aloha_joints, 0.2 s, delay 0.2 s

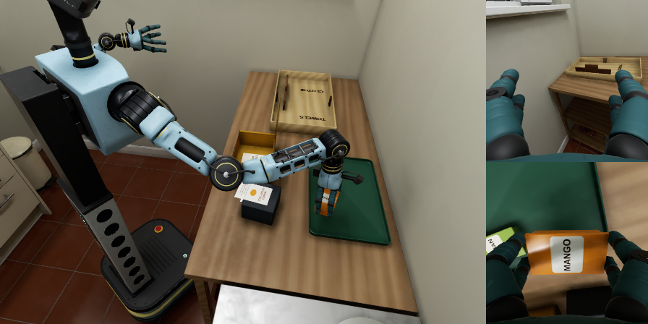R joints 22 55 15 62 36 -98 130, 406 -673 949, 4 -14 -99, -96 -28 0, 95, tips 19 -56 131, 19 56 131, -19 56 132, -19 -56 132. L joints -21 43 33 138 -105 38 -115, 485 290 1192, 90 -43 -7, -44 -88 -20, 112, tips 19 66 131, 19 -66 131, -19 -66 131, -19 66 131. Torso joints 752. Base. Camera -221 -877 1679, 53 49 -69, 68 -73 0
[-0.360, 0.750, 0.584, 2.403, -1.825, 0.665, -1.999, 1.00, 0.019, 0.066, 0.131, 0.019, -0.066, 0.131, -0.019, -0.066, 0.131, -0.019, 0.066, 0.131, 0.390, 0.968, 0.263, 1.080, 0.622, -1.714, 2.275, 0.85, 0.019, -0.056, 0.131, 0.019, 0.056, 0.131, -0.019, 0.056, 0.132, -0.019, -0.056, 0.132, 0.752, 0.000, 0.000, 0.000]

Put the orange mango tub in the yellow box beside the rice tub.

[-0.359, 0.751, 0.583, 2.401, -1.824, 0.665, -1.999, 1.00, 0.019, 0.066, 0.131, 0.019, -0.066, 0.131, -0.019, -0.066, 0.131, -0.019, 0.066, 0.131, -0.168, 0.894, 0.767, 1.603, 0.771, -1.898, 2.024, 0.72, 0.019, -0.047, 0.133, 0.019, 0.041, 0.134, -0.019, 0.041, 0.134, -0.019, -0.042, 0.134, 0.752, 0.000, 0.000, 0.000]
